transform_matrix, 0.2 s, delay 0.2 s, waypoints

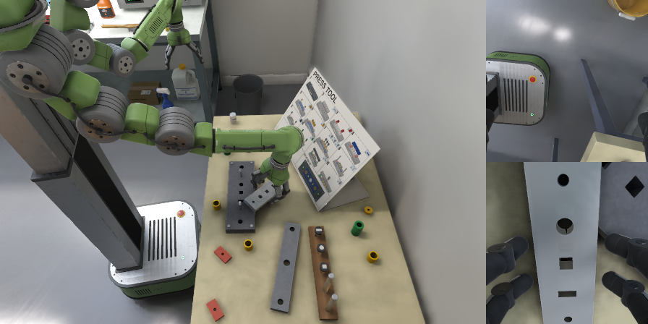R 548 -217 37, -22 4 -97, -55 82 16, 62, tips 18 -39 147, 18 39 147, -18 39 146, -18 -39 147. L 316 428 161, 0 0 -100, 100 8 0, 126, tips 18 74 147, 18 -74 147, -18 -74 147, -18 74 147. Base. Camera 417 -811 927, 6 63 -77, 99 -16 -5
right matrix: -0.804 -0.553 -0.220 0.548 -0.574 0.818 0.041 -0.217 0.157 0.159 -0.975 0.037; gripper: 0.062; thumb: 0.018 -0.039 0.147; index: 0.018 0.039 0.147; middle: -0.018 0.039 0.146; ring: -0.018 -0.039 0.147
left matrix: -0.080 0.997 0.002 0.316 0.997 0.080 -0.004 0.428 -0.004 0.002 -1.000 0.161; gripper: 0.126; thumb: 0.018 0.074 0.147; index: 0.018 -0.074 0.147; middle: -0.018 -0.074 0.147; ring: -0.018 0.074 0.147
base: 0.000 0.000 0.000

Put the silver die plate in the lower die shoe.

right matrix: -0.804 -0.554 -0.217 0.548 -0.574 0.818 0.041 -0.218 0.154 0.157 -0.975 0.034; thumb: 0.018 -0.038 0.147; index: 0.018 0.038 0.147; middle: -0.018 0.038 0.146; ring: -0.018 -0.038 0.147
left matrix: -0.072 0.997 0.006 0.315 0.997 0.072 0.003 0.428 0.003 0.006 -1.000 0.162
